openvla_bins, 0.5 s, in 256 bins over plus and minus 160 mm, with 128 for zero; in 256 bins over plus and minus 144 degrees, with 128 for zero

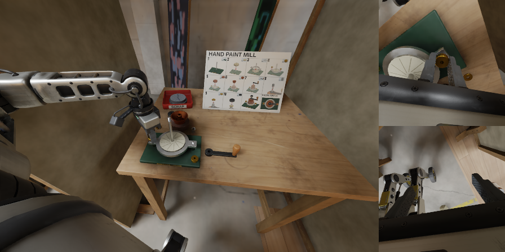R 441 216 148, 0 74 67, 91 28 -31, 110. L -142 41 473, 0 74 67, -63 -52 58, 23. Base. Head 25 42. Camera 414, 0 -74 -67

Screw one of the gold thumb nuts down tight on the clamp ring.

128 128 128 128 128 128 255 129 128 128 128 128 128 81 128 128 128 128 128
